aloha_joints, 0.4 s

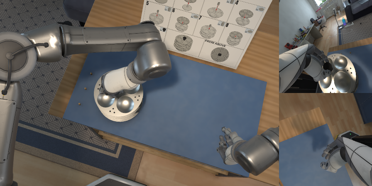R joints 74 84 -80 120 -91 65 22, 520 -280 133, 64 37 -67, -58 -34 -75, 16, tips 16 34 134, 25 67 135, 7 67 135, -11 43 71. L joints 104 35 -101 81 -68 108 0, 549 102 188, 0 0 -100, 50 -87 0, 23, tips 15 -30 133, 26 -70 136, 7 -69 135, -11 -46 60. Torso joints 651. Base. Camera 314 -44 1039, 27 8 -96, 30 -95 0
[1.811, 0.618, -1.756, 1.417, -1.182, 1.882, -0.007, 0.22, 0.015, -0.030, 0.133, 0.026, -0.070, 0.136, 0.007, -0.069, 0.135, -0.011, -0.046, 0.060, 1.298, 1.475, -1.390, 2.095, -1.590, 1.143, 0.387, 0.16, 0.016, 0.034, 0.134, 0.025, 0.067, 0.135, 0.007, 0.067, 0.135, -0.011, 0.043, 0.071, 0.651, 0.000, 0.000, 0.000]

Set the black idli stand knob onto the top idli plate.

[1.851, 0.604, -1.846, 1.422, -1.137, 1.813, -0.027, 0.07, 0.018, -0.068, 0.117, 0.022, -0.046, 0.127, 0.006, -0.053, 0.127, -0.011, -0.045, 0.061, 1.295, 1.473, -1.391, 2.095, -1.594, 1.140, 0.389, 0.16, 0.016, 0.034, 0.134, 0.025, 0.067, 0.134, 0.007, 0.067, 0.135, -0.011, 0.043, 0.072, 0.653, 0.000, 0.000, 0.000]
